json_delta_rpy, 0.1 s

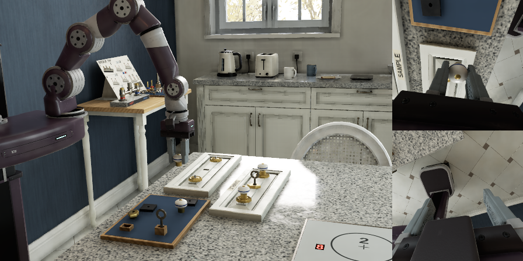R 289 -319 285, 0 0 -100, 0 -100 0, 94. L 406 302 114, -1 0 -100, -99 -14 1, 33. Base. Camera 1188 -900 551, -50 84 -24, 86 50 -3

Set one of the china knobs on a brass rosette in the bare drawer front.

{"left": {"position": {"x": 1.1, "y": 8.2, "z": 0.0}, "rotation": {"roll": 0.2, "pitch": -0.2, "yaw": 10.4}, "grip": 0.29}}
